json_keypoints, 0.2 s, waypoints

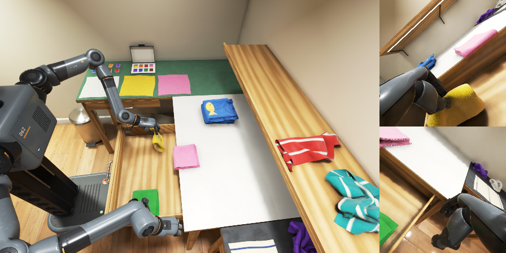R 627 -396 803, -17 1 -99, 99 -2 -17, 55, tips 17 11 123, 27 82 125, 6 83 124, -16 82 121. L 601 141 803, 33 -1 -94, -94 1 -33, 4, tips 17 -30 125, 24 -51 125, 6 -50 125, -14 -43 56. Base. Camera 656 -577 1721, 14 62 -77, 99 -15 5
{"right": {"points": [647.4, -397.4, 921.5, 590.0, -395.3, 809.6, 664.2, -396.7, 796.9], "thumb": [17.0, 10.8, 123.5], "index": [26.8, 82.5, 124.9], "middle": [5.6, 82.7, 124.5], "ring": [-15.8, 82.4, 120.8]}, "left": {"points": [560.7, 142.1, 916.1, 589.4, 141.5, 799.0, 611.9, 141.3, 807.0], "thumb": [17.2, -30.0, 124.9], "index": [23.8, -50.9, 125.1], "middle": [5.6, -49.9, 124.7], "ring": [-13.5, -42.6, 56.4]}, "base": [0.0, 0.0, 0.000]}

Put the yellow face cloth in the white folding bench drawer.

{"right": {"points": [647.8, -397.0, 921.9, 590.2, -395.0, 810.0, 664.9, -396.4, 797.2], "thumb": [16.9, 11.1, 123.5], "index": [26.6, 82.4, 124.9], "middle": [5.6, 82.5, 124.7], "ring": [-16.0, 83.1, 121.4]}, "left": {"points": [549.0, 145.6, 908.7, 571.3, 144.6, 790.3, 590.6, 144.4, 795.7], "thumb": [23.0, -75.5, 102.8], "index": [21.7, -28.3, 113.5], "middle": [5.6, -31.1, 112.7], "ring": [-13.4, -42.6, 56.4]}, "base": [-0.3, 0.0, -0.001]}
